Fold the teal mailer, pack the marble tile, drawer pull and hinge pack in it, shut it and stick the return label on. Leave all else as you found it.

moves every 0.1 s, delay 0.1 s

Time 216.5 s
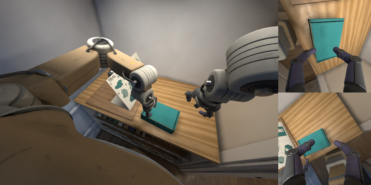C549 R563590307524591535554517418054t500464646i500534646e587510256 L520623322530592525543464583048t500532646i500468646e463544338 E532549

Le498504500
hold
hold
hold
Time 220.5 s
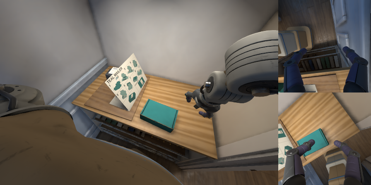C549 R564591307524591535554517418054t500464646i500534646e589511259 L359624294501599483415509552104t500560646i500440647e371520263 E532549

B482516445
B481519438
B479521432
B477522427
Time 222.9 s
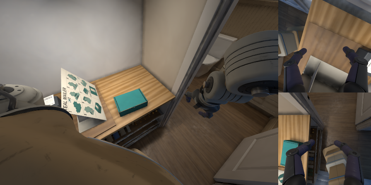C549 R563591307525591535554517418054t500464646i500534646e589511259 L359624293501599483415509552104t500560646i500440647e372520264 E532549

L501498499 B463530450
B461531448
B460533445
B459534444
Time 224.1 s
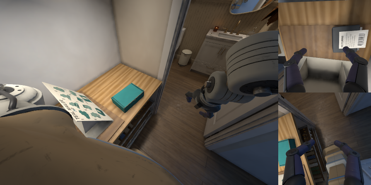C549 R565591307525590535554517418054t500464646i500534646e591512258 L360624294501599483415510552104t500560646i500440647e373520265 E532549

hold
hold
hold
hold
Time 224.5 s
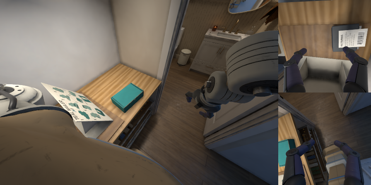C549 R564591307524591535554517418054t500464646i500534646e589512257 L359624294500599483415509552104t500560646i500440647e371520265 E532549

hold
hold
hold
hold
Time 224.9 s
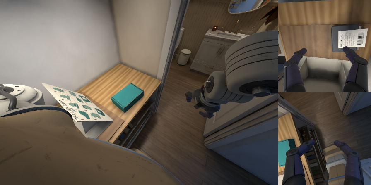C549 R564591307525590535554517418054t500464646i500534646e589511257 L360624294501599483415510552104t500560646i500440647e371520265 E532549

E510498
E536493
E569487
E601480
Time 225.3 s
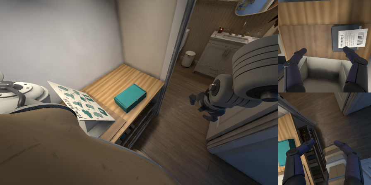C548 R569591302527591533548517414054t500464646i500534646e591512250 L364624304499599483419509558104t500560646i500440647e374521274 E536548

E617477
E615477
E594482
E559488
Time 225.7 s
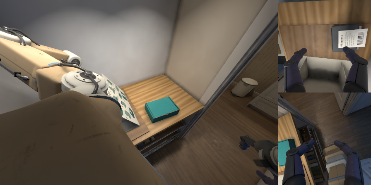C543 R594593261539591517504517401054t500464646i500534646e590514206 L413626356492599485455509589104t500560646i500440647e408523326 E563543

hold
hold
hold
hold
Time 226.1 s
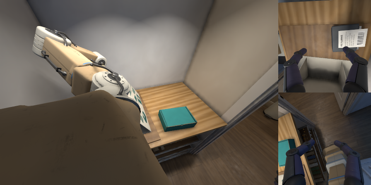C541 R598593247541591511489517402054t500464646i500534646e586514192 L433627368489599487468509594104t500560646i500440647e423523338 E571541

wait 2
L493500512498500503500
L486502525495500507500
L482503535493500510500
L480504539492500511500
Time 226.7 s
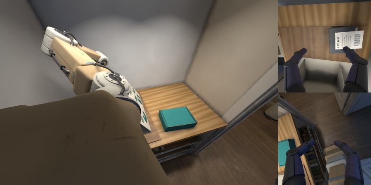C541 R598593247541590511489517402054t500464646i500534646e586514193 L430627373485597483468511594104t500560646i500440647e428525345 E572541

L482505536494500509500
L484505533495500508500
L486507530497500506500
L488511526499499503500
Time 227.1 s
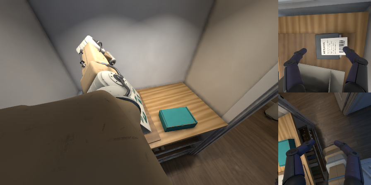C541 R598594246541590511489517402054t500464646i500534646e586514192 L422630388473592473466517592104t500560646i500440647e448536361 E572541

L492510523501501501500
L497504513
hold
hold
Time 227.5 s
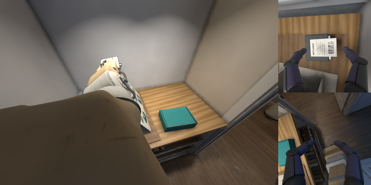C541 R598593246541591511489517402054t500464646i500534646e585514191 L419634398471591471465518592104t500560646i500440647e462556364 E572541

L499498497
L500499497500500500500
hold
hold
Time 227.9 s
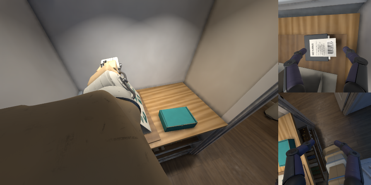C541 R598593246541590511489517402054t500464646i500534646e586514192 L419634398471591472465517592104t500560646i500440647e463556364 E572541

L499512496
L500526494
L501533493
L501530493
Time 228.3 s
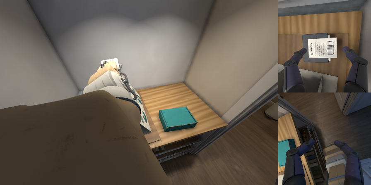C541 R598593246541591511489517402054t500464646i500534646e586514192 L419640397471591471465518592104t500560646i500440647e462558364 E572541

L501519490501499500500
L503503487501500500500
L503491488
L503487491
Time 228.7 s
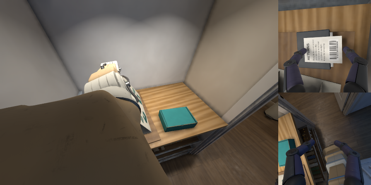C541 R598593246541591511489517402054t500464646i500534646e586514192 L420648394471591472465517592104t500560646i500440647e461559363 E572541

L501490494
hold
hold
hold
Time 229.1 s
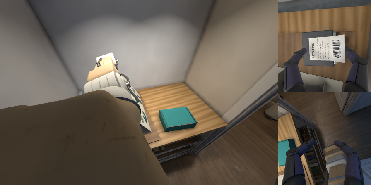C541 R598593246541591511489517402054t500464646i500534646e586514192 L421645393470591472465517592104t500561646i500440647e459551364 E572541

hold
L499498496
L499498495
hold
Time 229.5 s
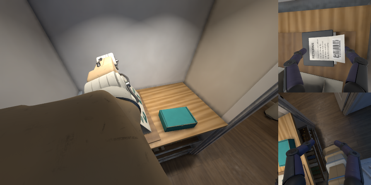C541 R598593246541591511489517402054t500464646i500534646e586514192 L421645393470591472465517592104t500561646i500440647e459551364 E572541

hold
hold
L499498498t500493500i500505500
L499498499
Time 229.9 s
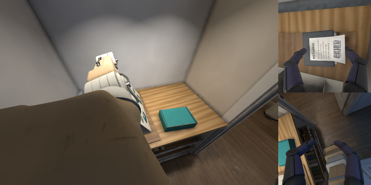C541 R598593246541591511489517402054t500464646i500534646e586514192 L421645392470591472465517592104t500561646i500440647e458550364 E572541

L498498499t500495500i500505500
L498498499i500505500
Li500505500
L499498498501500500500t500499500i500505500
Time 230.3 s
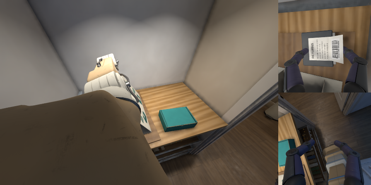C541 R598593246541591511489517402054t500464646i500534646e586514192 L420645393471591472465517592091t500554646i500447647e459552364 E572541

L499497498t500497500i500505500
L498497498501500501500t500496500i500505500
L499498498501500501500t500496500i500505500
L499498497502500500500t500497500i500505500
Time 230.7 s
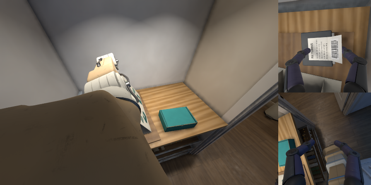C541 R598593246541591511489517402054t500464646i500534646e586514192 L420645394470591473465516592082t500551646i500453646e459552364 E572541

L499498497502500500500t500497500i500505500
L499497498t500497500i500505500
L499498499501500500500t500500499i500505500
L499498499502500501500t500502500i500505500
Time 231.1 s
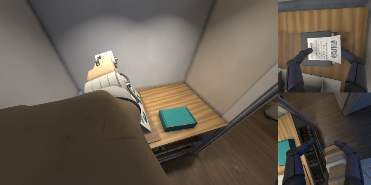C541 R598593246541590511489517402054t500464646i500534646e586514192 L420645394470592475465514593073t500548646i500458646e458549364 E572541

L498498498502500501500i500505500
L499498498502500500500i500505500
L499498498502500500500i500505500
L499497499503500501500i500505500
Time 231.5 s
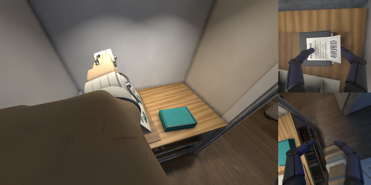C541 R598593246541591511489517402054t500464646i500534646e586514192 L420645394469592477465511593070t500550646i500464646e457547364 E572541

L499497499503500501500i500505500
L499498498502500501500i500505500
L499498498502500501500i500505500
L499498499503500501500i500505500
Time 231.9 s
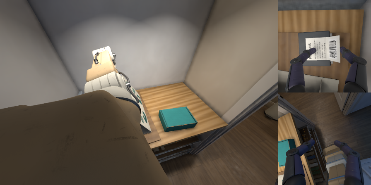C541 R598593246541591511489517402054t500464646i500534646e586514192 L420644395467592480465508593065t500550646i500469647e456544364 E572541

L499498499503500501500i500505500
L499498499503500501500i500505500
L499497499503500501500i500505500
L499497498503500501500i500505500
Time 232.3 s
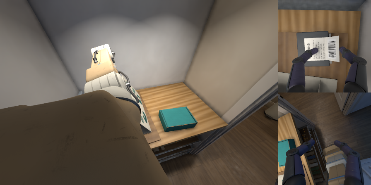C541 R598593246541591511489517402054t500464646i500534646e586514192 L420644395466593484465503594059t500550646i500475647e456541364 E572541

L499498499503500501500i500505500
L499498499504500501500i500505500
L499498499504500501500i500505500
L499498499503500501500i500505500
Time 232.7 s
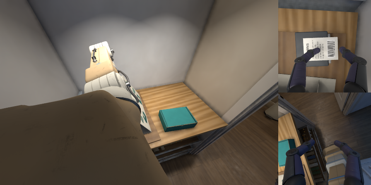C541 R598593246541591511489517402054t500464646i500534646e586514192 L419644396464593488465498594053t500550646i500481647e455538364 E572541

L499498499504500501500i500505500
L499498499504500501500i500505500
L499499499504500501500i500505500
L499499499504500501500i500505500
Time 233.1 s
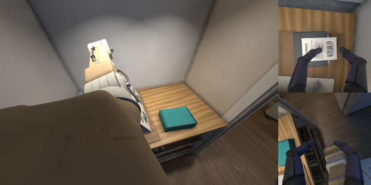C541 R598593246541591511489517402054t500464646i500534646e586514192 L419644396462592493465492593047t500550646i500486647e454536363 E572541

L499498499504500502500i500505500
L500498499504500502500i500505500
L500499498505500501500i500505500
L500499497505500501500t500497500i500502499
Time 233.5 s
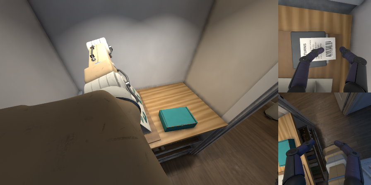C541 R598593246541591511489517402054t500464646i500534646e586514192 L419644396460592499465486593042t500550646i500492647e454534363 E572541

Lt500493500i500506497
L500498498t500494500i500502500
Lt500495500
Lt500495500
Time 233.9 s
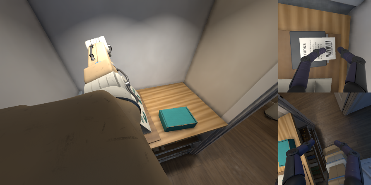C541 R598593246541591511489517402054t500464646i500534646e586514192 L419644396459591502465482592032t500544646i500496646e453533363 E572541

Lt500495500
Lt500495500
L499499499t500495500
L499499500t500495500
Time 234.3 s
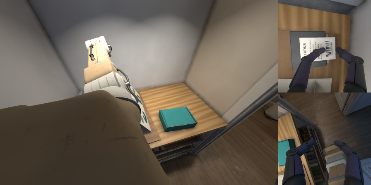C541 R598593246541591511489517402054t500464646i500534646e586514192 L419644396459591502465483592027t500538646i500495647e453533363 E572541

Lt500495500
Lt500495500
Lt500495500
Lt500494500
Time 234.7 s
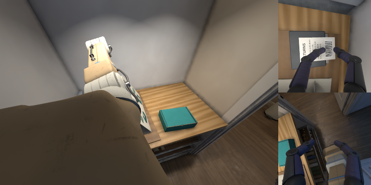C541 R598593246541591511489517402054t500464646i500534646e586514192 L419644397459591502465483592020t500532646i500495647e453533363 E572541

Lt500494500
Lt500494500
Lt500494500
Lt500494500
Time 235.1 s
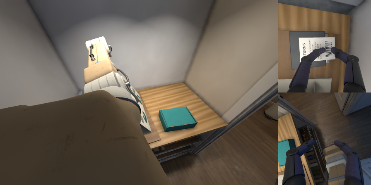C541 R598593246541591511489517402054t500464646i500534646e586514192 L419644397459591502465483592013t500525646i500495647e453533363 E572541

Lt500494500
Lt500494500
Lt500494500
Lt500494500i500498500
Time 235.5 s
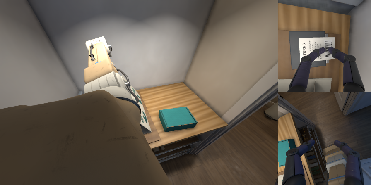C541 R598593246541591511489517402054t500464646i500534646e586514192 L419644397459591502465483592006t500517646i500495647e453533363 E572541

L499498499499500500500t500508500i500481500
L499498499498500500500t500522500i500469500
L500498499498500499500t500531500i500462500
L500498499498500499500t500536500i500459500
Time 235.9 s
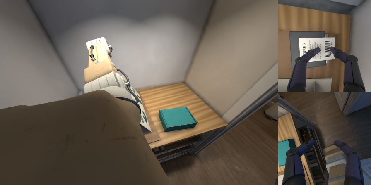C541 R598593246541591511489517402054t500464646i500534646e586514192 L419644397460591500465484592038t500529647i500475647e453534363 E572541

L499498498497500499500t500526499
L499498498497500499500
L499498499497500499500
L499498499497500499500
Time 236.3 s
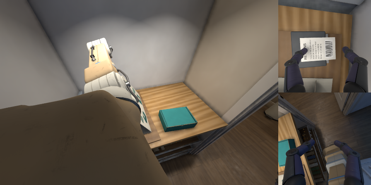C541 R598593246541591511489517402054t500464646i500534646e586514192 L419644397461592497465489593102t500560646i500442647e454535363 E572541

L499498499498500499500
L499497499498500499500
L499497499497500499500
L500498498497500499500
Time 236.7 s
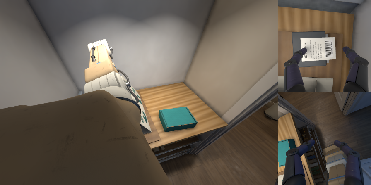C541 R598593246541591511489517402054t500464646i500534646e586514192 L419643397462592493465493593103t500560646i500441647e454536363 E572541

L500499498497500499500
L499498499498500498500
L499498499498500498500
L499498499498500499500
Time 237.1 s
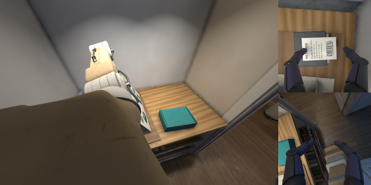C541 R598593246541591511489517402054t500464646i500534646e586514192 L419643397464593489465497593103t500560646i500441647e455538363 E572541

L500499498497500499500
L500498498497500499500
L499498499497500499500
L499498499497500499500
